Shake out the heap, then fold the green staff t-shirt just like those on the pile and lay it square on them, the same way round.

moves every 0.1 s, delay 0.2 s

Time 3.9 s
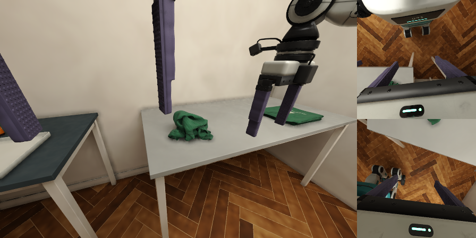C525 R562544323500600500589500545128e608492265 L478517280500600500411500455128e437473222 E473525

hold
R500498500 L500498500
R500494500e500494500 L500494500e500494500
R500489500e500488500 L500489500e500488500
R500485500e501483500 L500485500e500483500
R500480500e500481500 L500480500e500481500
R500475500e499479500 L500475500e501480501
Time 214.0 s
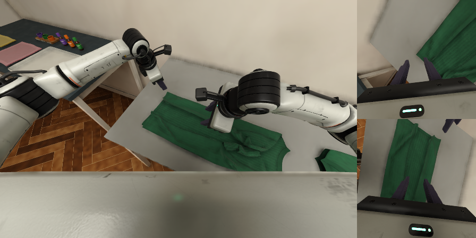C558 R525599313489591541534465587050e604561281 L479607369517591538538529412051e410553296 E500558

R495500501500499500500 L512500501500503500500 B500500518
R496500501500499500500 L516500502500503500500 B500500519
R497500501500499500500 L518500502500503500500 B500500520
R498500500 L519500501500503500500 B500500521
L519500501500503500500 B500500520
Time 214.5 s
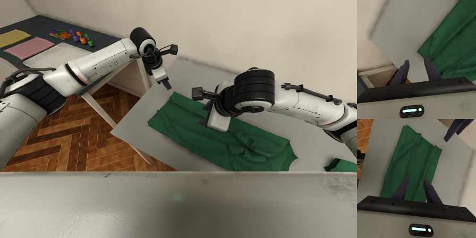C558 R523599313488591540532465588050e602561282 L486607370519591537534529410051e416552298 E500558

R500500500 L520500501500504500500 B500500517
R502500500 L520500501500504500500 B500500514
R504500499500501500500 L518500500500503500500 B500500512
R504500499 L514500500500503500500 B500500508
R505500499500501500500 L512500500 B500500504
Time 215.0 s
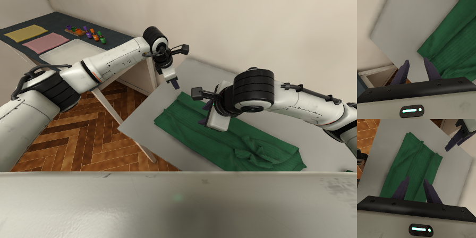C558 R523599313488591540532465588050e603561282 L497607370521591535528529408051e424552300 E500558

R506501498500502500500 L510500500500502500500
R505500498 L509500500
R504500499500501500500 L505500500
hold
hold
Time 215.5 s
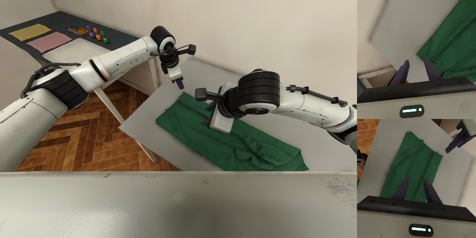C558 R526599313489591541534465587050e605561280 L502607370522591535525529408051e428551301 E500558

R491503503499507502500 L500502500499497499500
R482507506498514503500 L500504501498493497500
R478508508498516504500e472505517 L500505501498492496500
R479508508498516504500e476498516 L500505501498493497500
R480507507498516504500e477494516 L500504501498493497500
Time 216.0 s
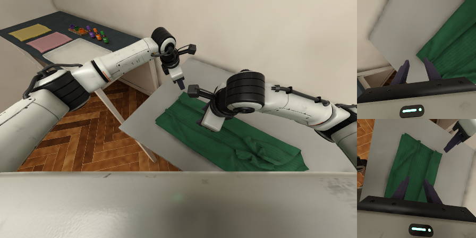C558 R520602315492591540550469581050e597563285 L502608371523591534533526409051e428552300 E500558

R480507507498516504500e477494515 L500504501498492497500
R479507508498516504500e477493514 L499505501498492497500
R479507508498516505500e477495511 L500505501498493497500
R479508507498516505500e476501508 L501504501498493497500
R479508507498516504500e474505506 L501504500498492496500
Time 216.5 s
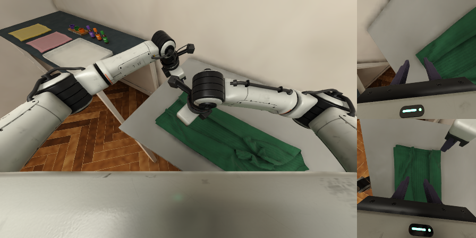C558 R508606319497592538575476562050e583560293 L502611371523591534547520414051e429554300 E500558

R479508507498516504500e475501506 L500504500498492496500
R479507507498516504500e477496507 L499505501498492497500
R479507507498516505500e477499505 L500505501498492497500
R479507507498516505500 L500505501498493497500
R479507507498516504500 L500504501498493497500
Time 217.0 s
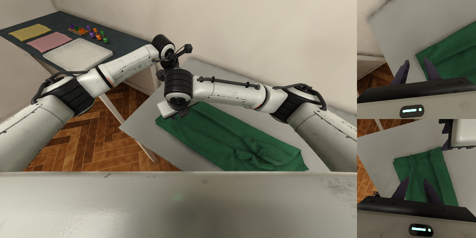C558 R497610323502594534592485536050e569561297 L502613371524591534561513422051e429556299 E500558

R479507507498516504500 L501504501498493497500
R479508507499516505500 L501504501498492497500
R479508507499516505500 L500504501498492497500
R479507507498516504500 L500504501498493497500
R479507506498516504500 L500505501498493496500
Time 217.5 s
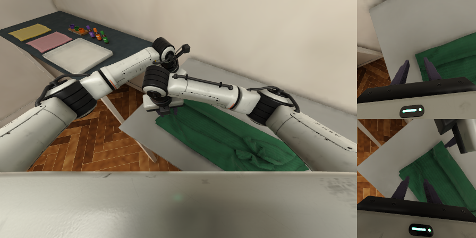C558 R485615327504595530600494506050e555564296 L502616372524591534572506431051e430558299 E500558

R479508507498516504500 L501505500498492496500
R480507507499515504500 L500504500498493497500e499500500
R488504504500509503500 L500502500499496499500e499497501
R496501501
R500500500 L501500500
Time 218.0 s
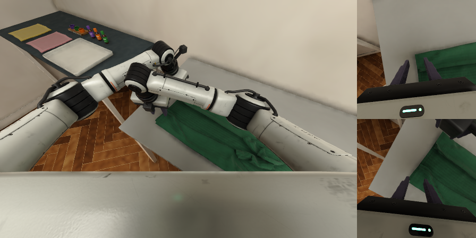C558 R475618330506597525598499479050e543565294 L502618372525591533580500440051e430559299 E500558

hold
hold
Le497492502
Le495483505
Le496479506
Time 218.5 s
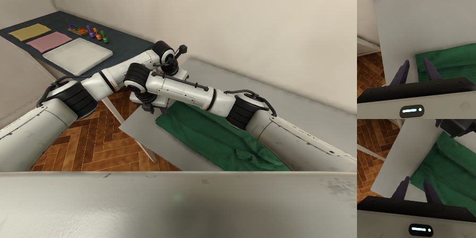C558 R475618330505597526598500479050e543565294 L502618372525591534580500440051e430557299 E500558

Le496478505
Le498478505
Le499479504
Le500480503
R499504501500500500504 L501504500e501486501
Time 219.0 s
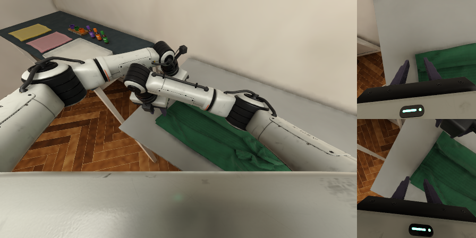C558 R475618330505597526598500480050e543565294 L502618372525591534580500440051e428546302 E500558

R497513502 L503512499e504498500
R496519503 L504519498500500499500
R496520504 L505521498
R497518503 L504518499e507505500
R499515501 L502514499
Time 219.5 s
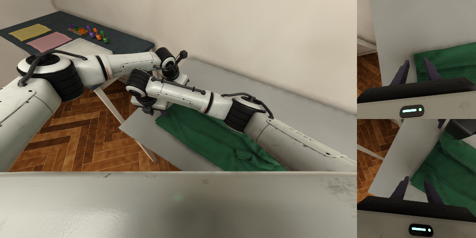C558 R474625332506597525598500479054e541567292 L504625372526591534580499440051e431545302 E500558

R500512500 L500511501
R500512500 L500512500
R500509500 L500509500
R499504500
hold
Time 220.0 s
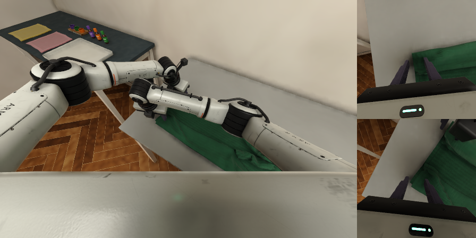C558 R473632332505597526598500479054e541570291 L504632372526591534580499440051e433548302 E500558

hold
R501500500
L500501500
R500501500 L500502501
R500502500 L501503501
R500503501 L501502501
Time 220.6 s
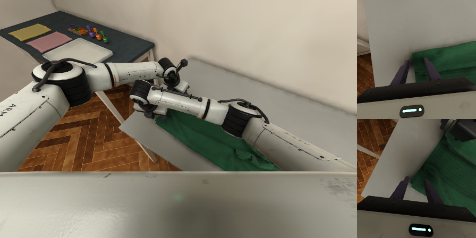C558 R473633332505597526598500479054e541570291 L504632372526591534580500440051e433548302 E500558

R500503501 L501502501
R500503501 L501503501
hold
R500502500 L500502501
R500502500 L501503501
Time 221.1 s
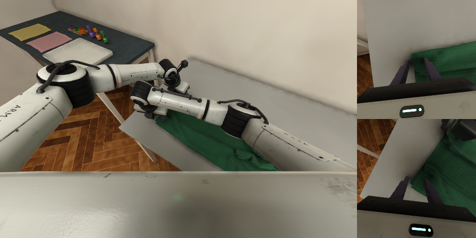C558 R473634332505597526598500480054e541571290 L505634372526591534580500440051e434549302 E500558

R500503501 L501503501
R500503501 L501503501
R500503501
R500503501499500500491 L501502500500500500491
hold
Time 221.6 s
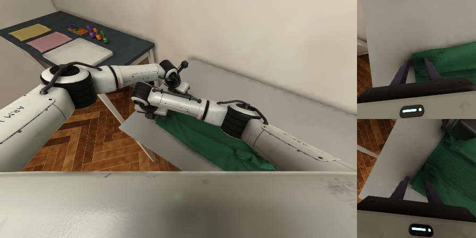C558 R473635333505596526598500480054e540571290 L505635373526590534580499440050e435550302 E500558

hold
L500502500
L500502500500500501493
R500502501500500501492
hold
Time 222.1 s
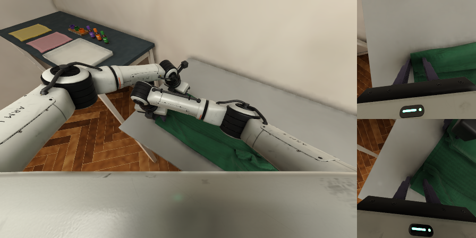C558 R473635333506597525598499480045e540571290 L505635373526590534580499440035e436550302 E500558

L500503500
R500503501500500501491 L500503500500501500491
L500503500
R500503501500500500493 L499503501500500500494
R500503500 L499504501
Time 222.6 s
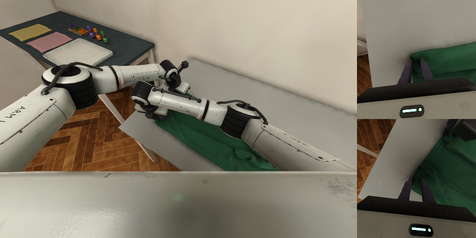C558 R473635333505597525598500480029e540571291 L506635373526590534580499440026e436550302 E500558

hold
hold
R499503500500500501500
hold
R500503500500500501491 L499504501500500501491
hold
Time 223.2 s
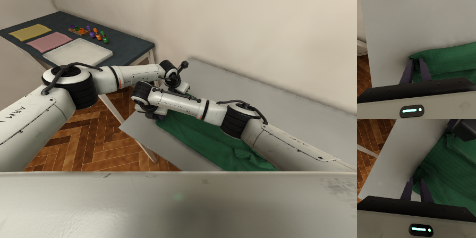C558 R473635333505597525598500480022e540571291 L506635373526590534580499440020e436550302 E500558

hold
R499504500 L498504501500499501494
L498504501
R499504500500500500494 L498504501500500500497
hold
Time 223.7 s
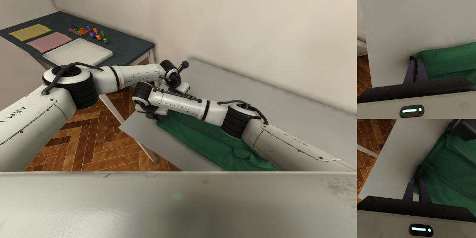C558 R473635333505597526598500480014e540571291 L506635373526590534580500440007e436550302 E500558

R500504500499500500497 L499504500
R500503500
L499504500500500501497
hold
R500504500500501501497
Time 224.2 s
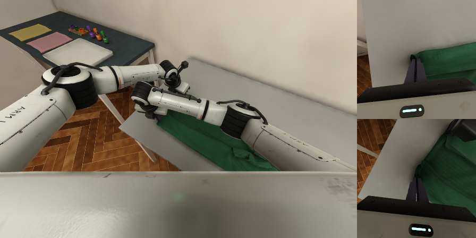C558 R473635333506597525598499480004e540571291 L506635373526590534580499440003e436550302 E500558

hold
R500503500
hold
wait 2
R503496498 L502498498
R505489496 L504491496
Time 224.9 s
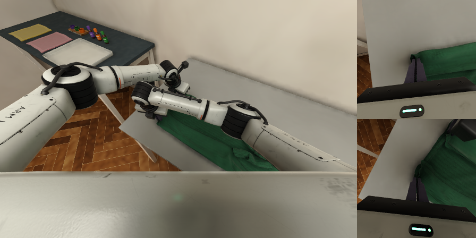C558 R473635333505597526598500480004e541571291 L506635373526590534580500440003e436550302 E500558

R506485495 L506486495
R507484494 L506484495499500501500
R507484495 L506484495
R506484496 L507484495
R508484494499500499500 L508484494499500500500
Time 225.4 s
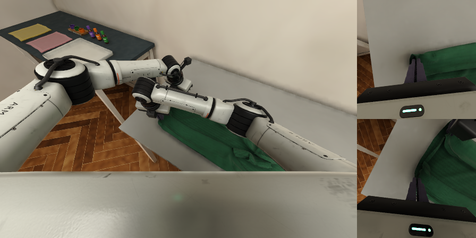C558 R477627330505597526598501480004e545570292 L508628370525591533580500440003e435546302 E500558

R510485492 L510485493498500499500
R511485492 L511485492498500500500
R511486493 L511485492498500500500
R511485492e511495504 L511486492497500500500
R511486493e512491506 L510487493
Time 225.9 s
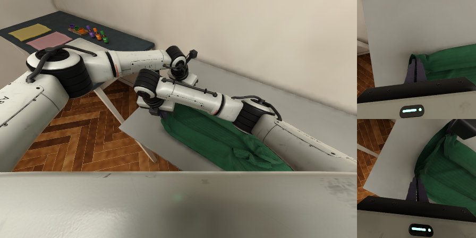C558 R482619326505597525598500480004e550569293 L514619366525592531580498440003e437541303 E500558

R506492496e508493504 L506491496
R502498498
hold
hold
hold
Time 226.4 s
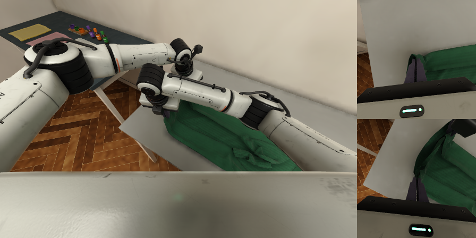C558 R485615324505597525598500480004e553567295 L516615364525592529580497440003e438539303 E500558

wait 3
R506492496500501501500e508493504 L506492496499501500500
R512484491499501501500e515486507 L512483492
R515480489498502501500e517482508 L515479490498500500500
R515481490e516480508 L514481489
R515481490499502500500e516481507 L514481490498500500500
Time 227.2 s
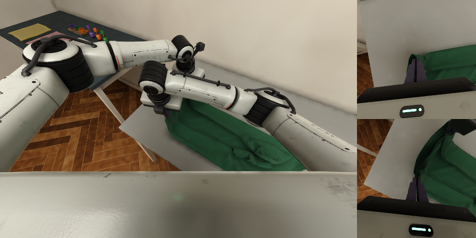C558 R488610322505597524598501478004e559562297 L520611362526593528579496439003e440536303 E500558

R515481490498503501500e515480506 L514480490498501500500
R514481490e515479505 L514480490
R514481490498502500500e514479504 L514481490499500500500
R514481489498503500500e515477504 L514481490498500500500
R515481489499503501500e516476503 L515480490
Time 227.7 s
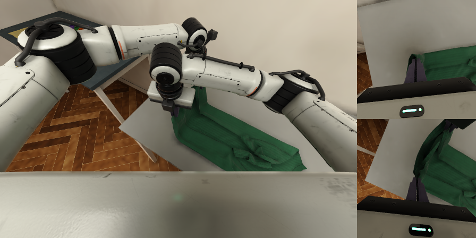C558 R496600316504597522597502475004e567551300 L527600357525593525579495439003e445530303 E500558

R516483489499502501500e518477501 L515482489498500500500
R517484488498502501500e519478499 L517484488498501500500
R518485487498502501500e523480497 L518486487498501499500
R519486487498502502500e524479495 L519486487498500499500
R519485487498502502500e523477495 L519484487498500499500
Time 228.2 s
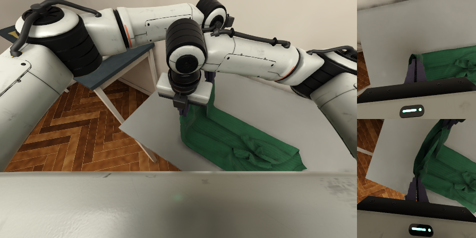C558 R505590310503598520595503470004e578538300 L536590350526594521579492439003e452525302 E500558

R517486487498502501500 L517486488
R510491492e512487496 L510492493499500500500
L503497498
hold
hold
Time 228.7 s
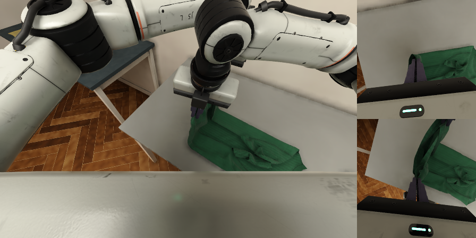C558 R513584304501598518594505467004e586529298 L544584345526595519579490439003e458523300 E500558

L500500500
hold
hold
L501499500
hold
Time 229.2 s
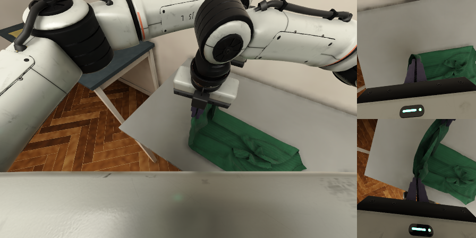C558 R513584304502598517594504467004e586530298 L544584345527595519579490439003e458523300 E500558

hold
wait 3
L499500500
R499500500 L498500501 B500500498
L498500501 B500500496
R499500500 L498500500 B500500494
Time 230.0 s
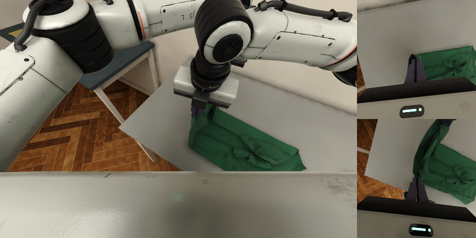C558 R513584304502598517594504467004e586530298 L544584345527595519579490439003e458523300 E500558

R498500501 L497500501500499500500 B500500493
R496500501500499500500 L495500502 B500500491
R495500500500498500500 L493500502500499500500 B500500489
R494500500500498501500 L492500502500498500500 B500500488
R493500501500498501500 L490500503500497500500 B500500487
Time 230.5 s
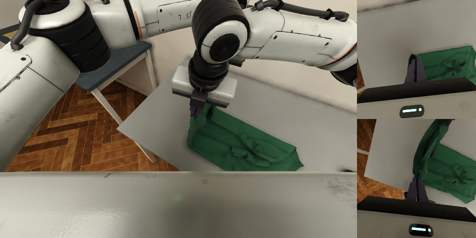C558 R512584305502598517595504468004e585530298 L542584345526595519579490440003e456523301 E500558

R492500501500498500500 L489500503 B500500485
R492500501500497500500 L488500504500498500500 B500500483
R491500501500497500500 L487500504500497500500 B500500482
R490500501500497500500 L485500504500496500500 B500500482
R488500501500497500500 L483500504500496500500 B500500481
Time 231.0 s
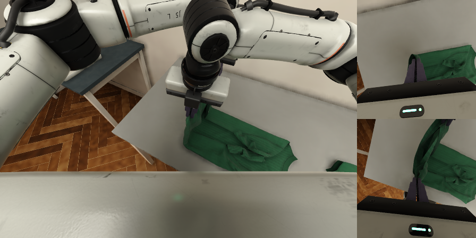C558 R508584305500598517596505473004e581530299 L536584347526594521582490444003e450522302 E500558

R487499501500496500500 L481500505500496500500 B500500479
R488499500500496500500 L482500504499497500500 B500500478
R488500500500496501500 L482500504499496500500 B500500478
R486500500500496501500 L480500504500496500500 B500500477
R485500500500496500500 L478500504500496500500 B500500477
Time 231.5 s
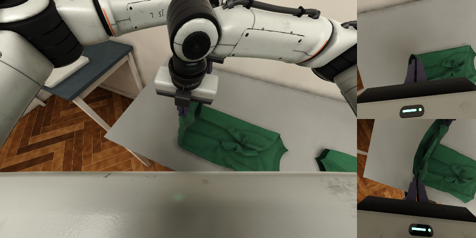C558 R501584305499598517598504480004e576529300 L526584350524595522586490450003e442522303 E500558

R485500500500496500500 L478500503500495500500 B500500476
R485500500500495500500 L478500503500495500500 B500500476
R485500499500495500500 L478499503500496500500 B500500476
R485500499500496500500 L477499502500496500500 B500500476
R484500499500496501500 L476500502500495500500 B500500477
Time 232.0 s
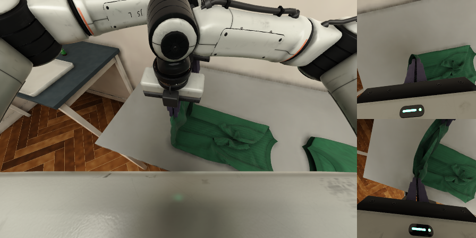C558 R493584305498599517599504488004e568529302 L514584352522594524590490458003e431521303 E500558

R484500498500495501500 L477500502500495501500 B500500477
R485500498500495500500 L477500501499495501500 B500500477
R486500498500495500500 L477500500499495500500 B500500477
R486500497500496500500 L478500500500496500500 B500500478
R486500497500496500500 L478500500500496500500 B500500480
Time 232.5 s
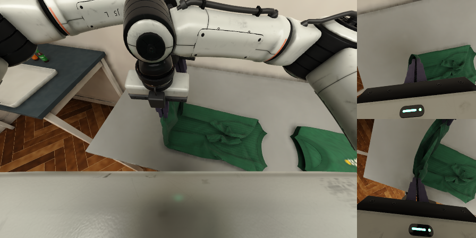C558 R484584305496599517600504497004e561529302 L501583352519595526594490466003e421520301 E500558

R486500497500496500500 L479501499500496500500 B500500481
R487500497500496501500 L480501499500496500500 B500500481
R488500497500496501500 L481500499500496500500 B500500482
R488500497500496500500 L482500499500496500500 B500500484
R488500497500496500500 L483500498500496500500 B500500485
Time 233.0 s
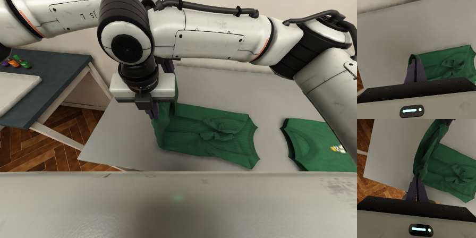C558 R477584303494599516600505505004e554529302 L490584352518594528596490474003e411520298 E500558

R490499497500497500500 L484500498500497500500e488496494 B500500486
R491499497500497500500e493495499 L485500499500497500500 B500500488
R492500498 L487499499499497500500 B500500490
R492500498500498500500 L488500498499498500500 B500500491
R493500498500498500500 L490500498500498500500 B500500492
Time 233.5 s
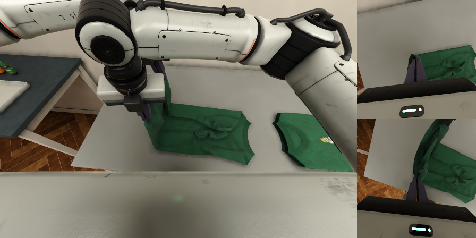C558 R471584302494599516599504512004e549528302 L481583352516594529597490480003e404519295 E500558

R495500498500498500500 L491500499 B500500494
R496500498 L493500499500499500500 B500500496
R496500498500499501500 L494500499500498500500
R496500499500499501500 L495500499
R498500499500499500500 L497500499
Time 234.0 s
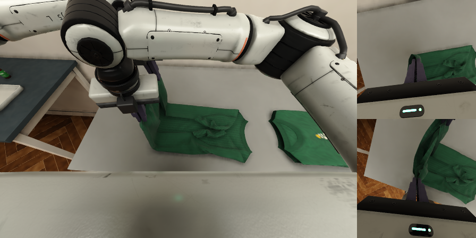C558 R468584301493599516599504515004e546528302 L476583351515595529598490483003e401519293 E500558

R499500499 L498500500
hold
hold
hold
hold
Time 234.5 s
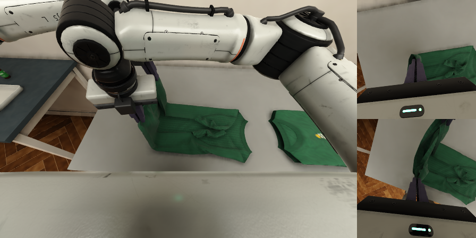C558 R467584300493598516599505516004e545528302 L474583351514595529598490484003e400519293 E500558

hold
R510498499499501501500 L510498499
R520495498498502501500 L521495497500500499500
R525494497498503501500 L526494497499501498500
R524494497498503501500 L525494497
R523494497497503501500 L524495497500500498500
R523495497497503501500 L524494497500500498500
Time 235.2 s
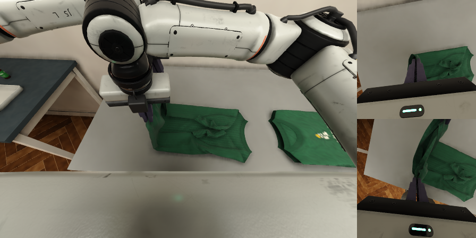C558 R477581299491599514599507513004e555528303 L484581349516595528598488484003e406518296 E500558

R523495497498503501500 L524494498500501498500
R524494498498503501500 L524494498500501498500
R524494498497503501500 L524495497
R523494497497503501500 L524494497499500498500
R523494497498503501500 L524494497
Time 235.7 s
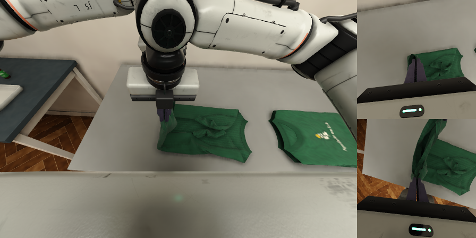C558 R490578298489599510599510507004e569529302 L498578348519594528597485483003e416517299 E500558

R523495498498503501500 L524495498500501498500
R524501497497503501500 L525500497500501498500
R524506497498502502500 L525506497500500497500
R524508496498502502500 L524508497500500497500
R525507496498502502500 L524508497501501497500
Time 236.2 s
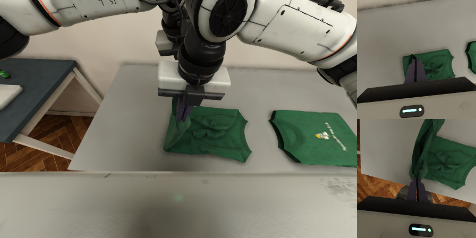C558 R503578296486599507599514501004e584532299 L511578346523594527597481483003e426517301 E500558

R525508497497502502500 L525508497501501497500
R524508497497502502500 L525508497500500497500
R524508497498502502500 L524508497500500498500
R525508497498502502500 L524508497500500497500
R525508497498502502500e530504478 L525507496501501497500
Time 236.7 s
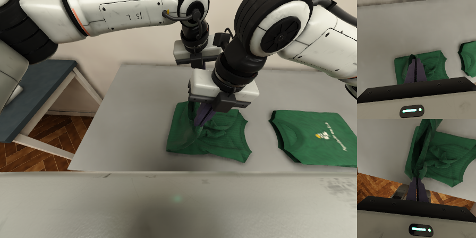C558 R516582294482598503598518497004e600537290 L525582344527592527596477482003e435521303 E500558

R523507497498502502500 L523507497501501497500e516500500
R514504498 L514504498500500498500e511499500
R504501499 Le504501500
L499500500
hold
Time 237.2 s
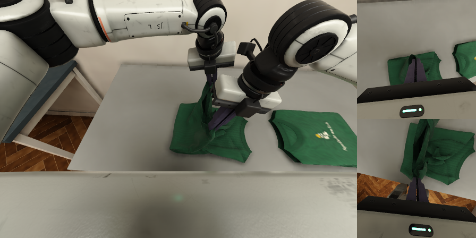C558 R525585293480598502598521494004e611539282 L534585343530591527595474481003e441522303 E500558

hold
R500500500500501501500
hold
hold
L499500501
